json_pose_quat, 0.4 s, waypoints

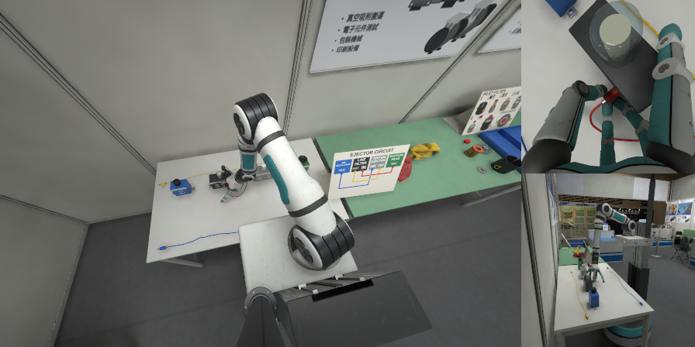R 501 265 50, 22 51 -83, -6 -84 -54, 15, tips 0 -16 146, 101 -34 139, 7 14 146, -9 11 146, -90 -30 145. Base. Camera 9 174 976, 50 -11 -86, -21 -98 0
{"arm": {"position": [0.501, 0.265, 0.050], "rotation": [0.274, -0.955, 0.058, -0.097], "gripper": 0.015, "thumb": [0.000, -0.016, 0.146], "index": [0.101, -0.034, 0.139], "middle": [0.007, 0.014, 0.146], "ring": [-0.009, 0.011, 0.146], "little": [-0.090, -0.030, 0.145]}, "base": [0.000, 0.000, 0.000]}

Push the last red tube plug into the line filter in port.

{"arm": {"rotation": [0.274, -0.955, 0.059, -0.098], "gripper": 0.027, "thumb": [0.000, -0.021, 0.146], "index": [0.111, -0.036, 0.131], "middle": [0.013, 0.018, 0.147], "ring": [-0.013, 0.017, 0.146], "little": [-0.109, -0.035, 0.133]}}
